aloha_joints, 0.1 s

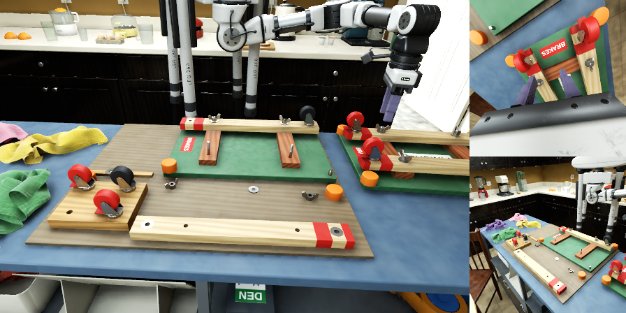R joints -72 101 88 85 78 92 112, 740 271 969, 0 -1 -100, -81 58 -1, 46. Torso joints 617. Base. Camera 1259 -349 1263, -79 29 -54, 33 94 2
[-1.256, 1.768, 1.542, 1.486, 1.364, 1.614, 1.954, 0.42, 0.617, 0.000, 0.000, 0.000]

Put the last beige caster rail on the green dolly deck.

[-1.257, 1.769, 1.541, 1.488, 1.364, 1.613, 1.953, 0.42, 0.617, 0.017, 0.035, -0.032]
